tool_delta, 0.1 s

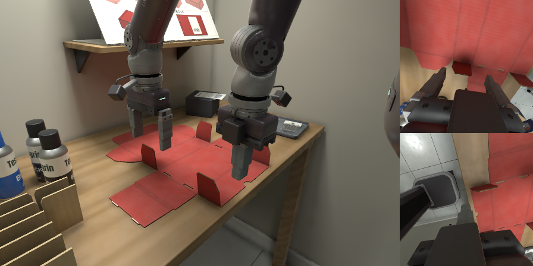R 81 260 399, -2 100 3, -71 -4 70, 0. L -114 258 537, 0 100 0, 77 0 -64, 92. Base. Camera 347, 1 41 91, 100 -2 0

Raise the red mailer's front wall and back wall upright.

R513495501499501491501 L500500500500500500500 B500500500
